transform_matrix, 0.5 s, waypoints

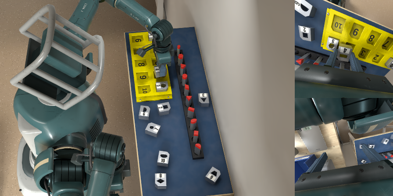R 180 -281 304, 0 0 -100, 0 100 0, 110. L 382 306 61, -1 -1 -100, -11 99 -1, 38. Base. Camera 218 -812 1429, 6 58 -81, 99 -11 -1
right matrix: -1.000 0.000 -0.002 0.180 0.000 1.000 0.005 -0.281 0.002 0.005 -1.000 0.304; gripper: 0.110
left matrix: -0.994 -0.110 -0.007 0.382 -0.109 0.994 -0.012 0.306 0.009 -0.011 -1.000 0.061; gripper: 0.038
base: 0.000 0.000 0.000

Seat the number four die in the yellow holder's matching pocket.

right matrix: -1.000 0.000 -0.002 0.180 0.000 1.000 0.004 -0.281 0.002 0.004 -1.000 0.304
left matrix: -1.000 0.005 -0.007 0.383 0.005 1.000 -0.005 0.329 0.007 -0.005 -1.000 0.036; gripper: 0.029
